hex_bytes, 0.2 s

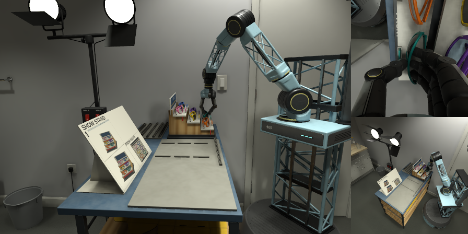R 227 326 1600, -5 100 1, -99 -5 10, 2, tips 0 -16 176, 30 13 178, 0 10 178, -30 12 179. Base. Camera 452, -1 22 98, 100 3 0

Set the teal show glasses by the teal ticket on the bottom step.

7FF806880800800800FFF800800800800800800800800800800800800800800800
